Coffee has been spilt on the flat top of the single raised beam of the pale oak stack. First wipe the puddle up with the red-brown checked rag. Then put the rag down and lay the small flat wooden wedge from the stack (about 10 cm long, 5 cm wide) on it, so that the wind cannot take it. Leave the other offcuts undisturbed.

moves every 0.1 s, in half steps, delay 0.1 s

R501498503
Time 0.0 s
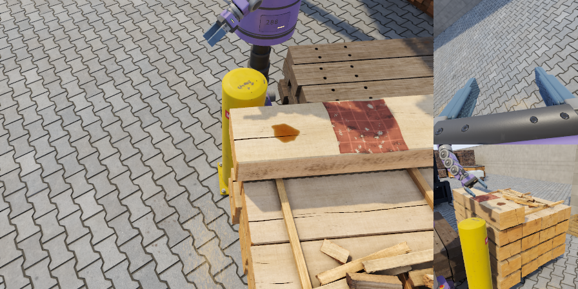C556 R487685494427554458479540589094e566602528

B499498501
B497493502
B494486504
B490479507
B487472510
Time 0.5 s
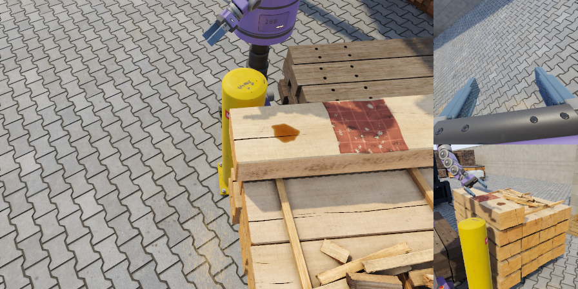C556 R485685494427554458478540589094e564602529

B485466511
B482460513
B479455515
B477450517
B476446518
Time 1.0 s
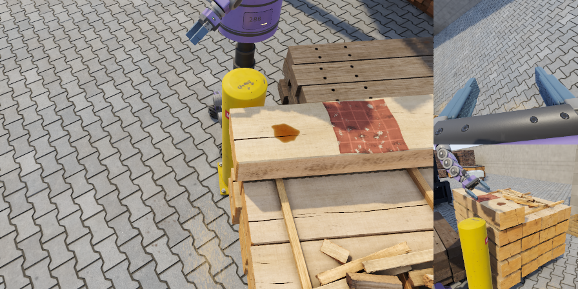C556 R467685497430554454474540588094e545602534

R497498501 B474443519
B473439520
B472437521
B471435522
B471434522
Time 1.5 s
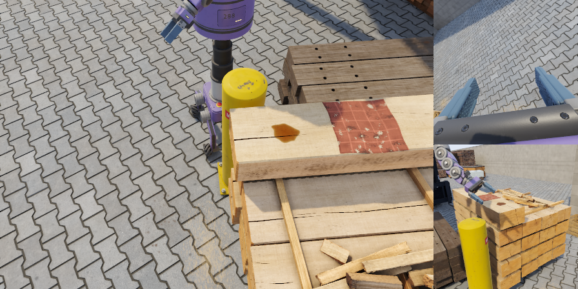C556 R442685498433554449467540586094e518602542

B471434522
B471435521
B472437521
B473439520
B474442519
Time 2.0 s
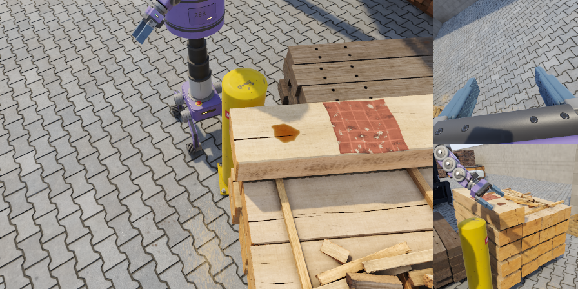C556 R414685498438554444460540583094e487602548

B475445518
B477450517
B480455516
B482460514
B484465511
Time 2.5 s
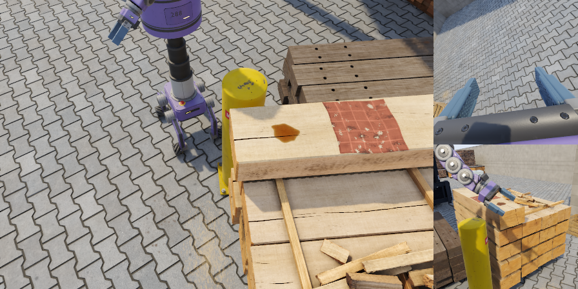C556 R390685496442555440455540580094e458602551

B487472509
B491479507
B493485505
B496492503
B499497501
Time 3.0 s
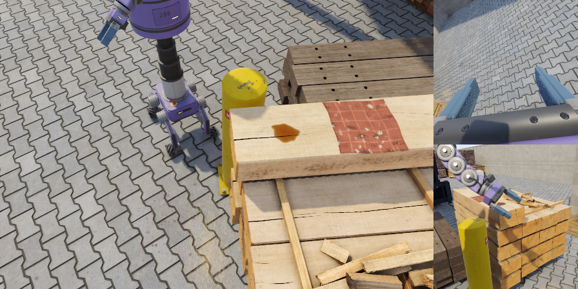C556 R382685495443555438453540579094e449602552

B502497502
B505493505
B507488508
B509484511
B511480514
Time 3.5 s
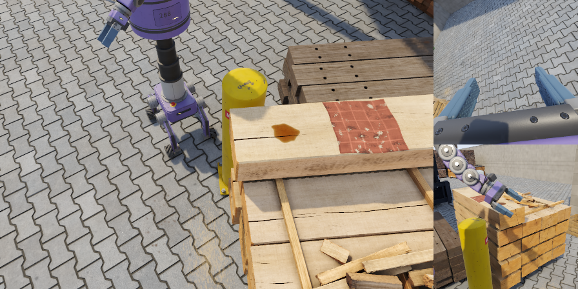C556 R384685491444554437451540578094e447602549

B514477516
B516474519
B518471522
B519467524
B521464526
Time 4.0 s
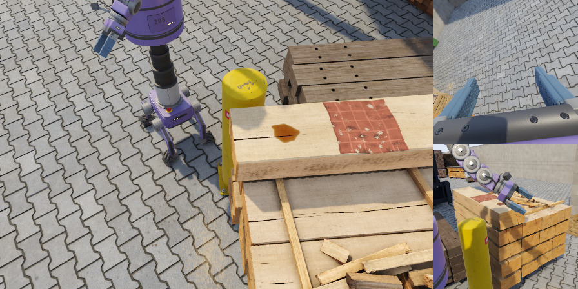C556 R385685473450554433445540573094e443602535

B524461528
B526457531
B528454533
B529452535
B531450536
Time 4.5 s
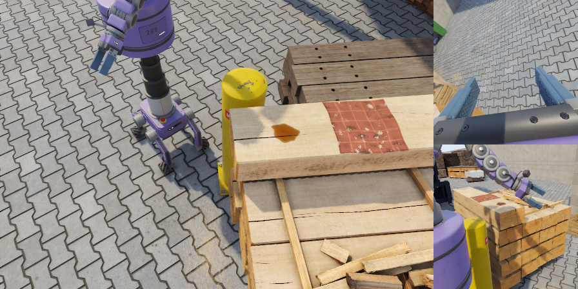C556 R389685449457554428438540567094e441602520

B532447538
B534445540
B535443541
B536442542
B538440544
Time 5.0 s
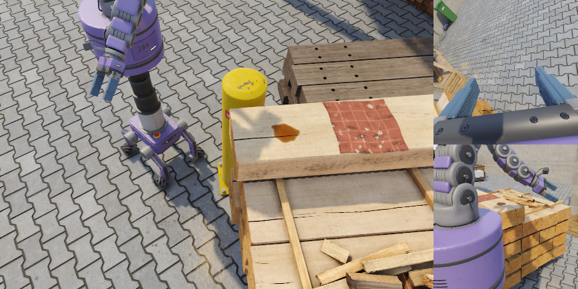C556 R399685417468554422428540557094e440602495

B539439545
B539438545
B539437545
B539436546
B540436547
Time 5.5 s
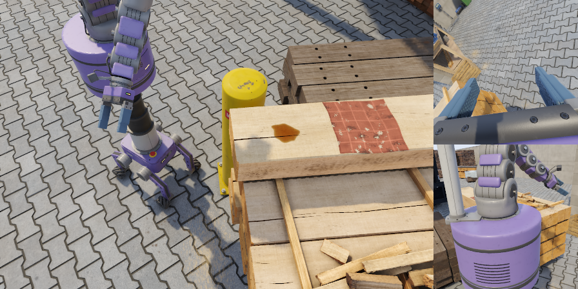C556 R417685383482554418420540544094e444602467

B540436547
B541436547
B540436546
B539437546
B539438545
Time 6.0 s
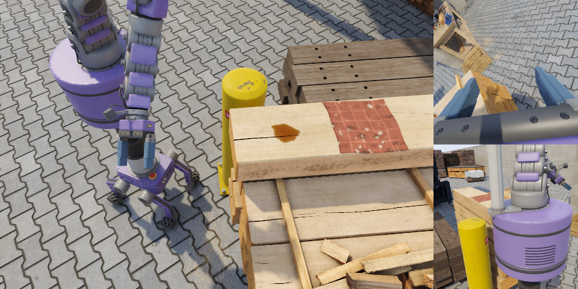C556 R441685350496554416413540530094e453602439

B539438545
B538439544
B536441543
B535443541
B534445540
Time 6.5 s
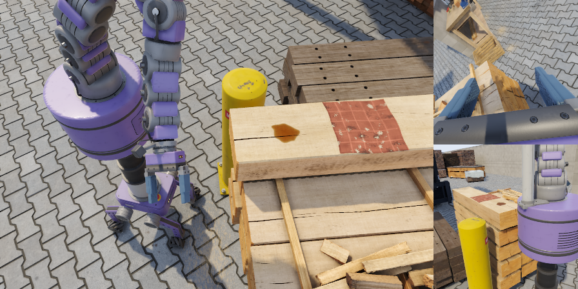C556 R471685322512555417409540513094e469602409

B533447539
B532449537
B530451535
B528454533
B526457532
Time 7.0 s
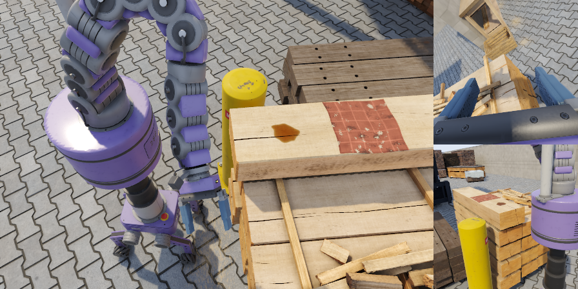C556 R497685305523555419408540501094e483602391

B525460530
B523463527
B520466524
B518469522
B516472520
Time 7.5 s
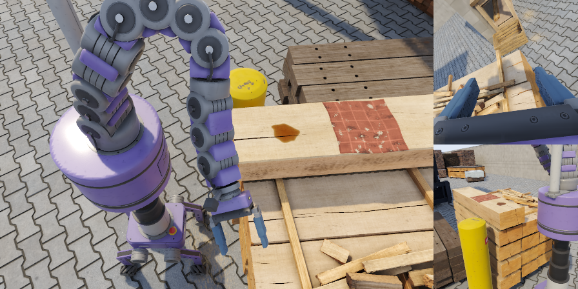C556 R518685295531554422409540492094e495602379

B514476517
B512480514
B510484512
B507487509
B505491506
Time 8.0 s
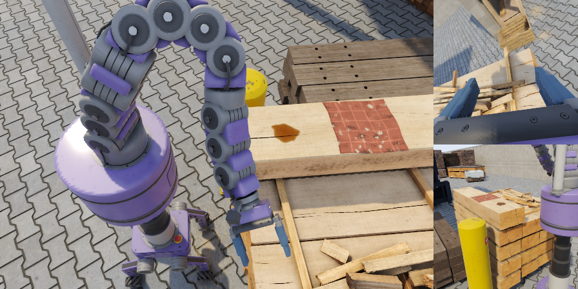C556 R529685290535555424409540487094e501602374

B503495503
hold
hold
hold
hold
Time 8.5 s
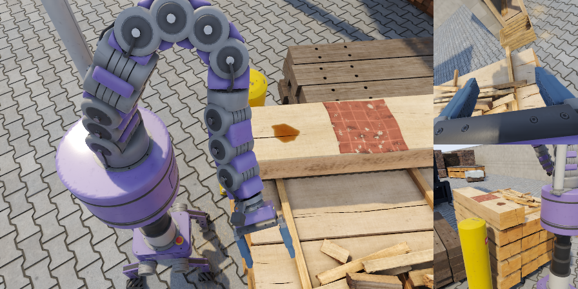C556 R530685290535554424409540486094e502602373

hold
hold
hold
hold
R499498502
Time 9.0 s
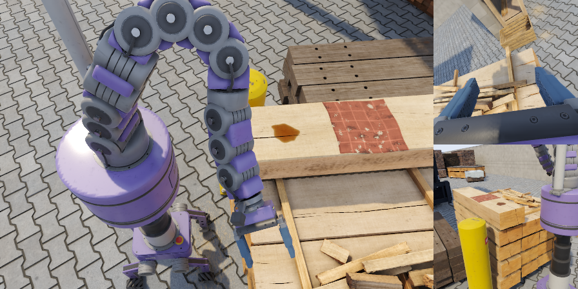C556 R530685290535554424409540486094e502602372

R508504511502496501500
R524516527506492501500
R544528551512486503500
R562538575515478505500
R576546599520472505500
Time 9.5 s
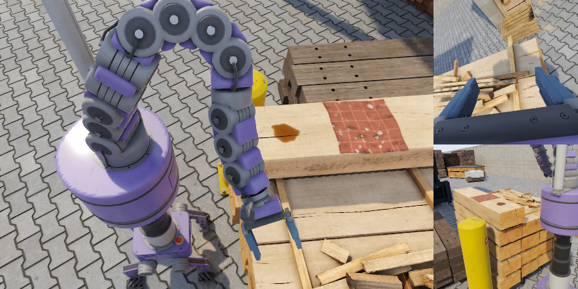C556 R537690298540559430410539481094e504603374

R587554623525468508500
R593556643526462510500e524502523
R592556663526456510500e526504524
R588552681525454512500e531502519
R580546688524450514500e532504522
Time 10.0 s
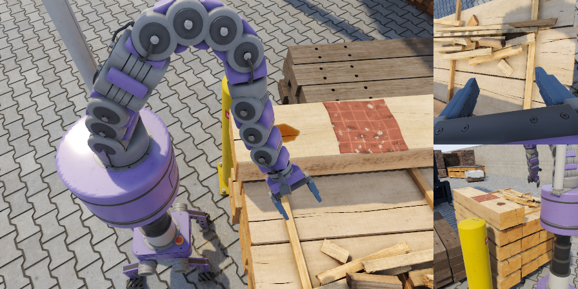C556 R561706335552575460416537460094e510605381

R572538691522448513500e533508523
R562532688518448513500e533508523
R553524679514448511500e536512522
R545518662508448511500
R543514645501452507500
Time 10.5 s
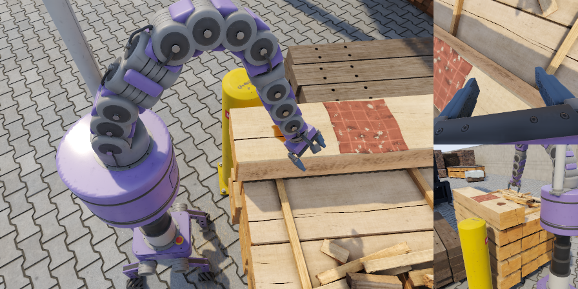C556 R580716388552586498440534428094e520608393

R538512623496456505500
R543506603493458501500
R541506580487464498500
R545502562485468495500e526528528
R544500546481472493500e524528523
